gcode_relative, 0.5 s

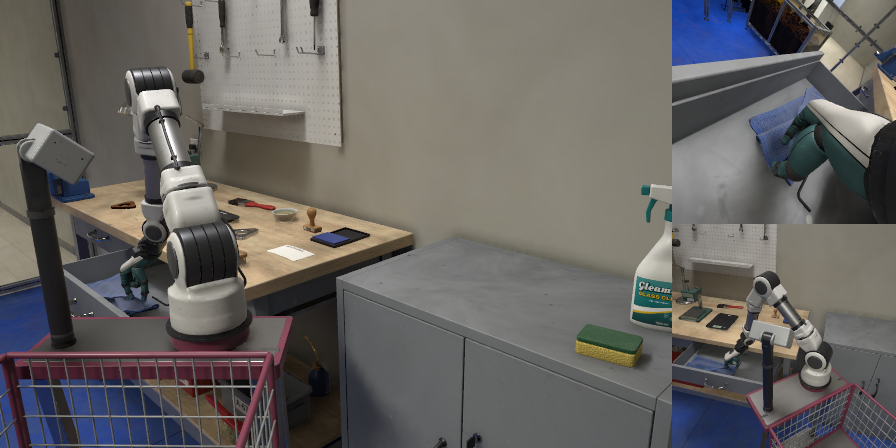R 670 222 55, -2 -4 -100, 44 90 -5, 17, tips 15 24 124, 15 69 125, 6 44 73, -10 40 65. Camera -821 -439 684, 96 6 -28, 6 -100 -3

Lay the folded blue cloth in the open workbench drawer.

G91 G1 X1.3 Y-0.7 Z-14.6 A0.5 B-0.7 C1.0 S21.7
M100 (thumb) 0.1 -8.8 1.7
M100 (index) 0.1 9.1 1.7
M100 (middle) 0.0 0.1 1.2
M100 (ring) -0.5 0.0 1.5
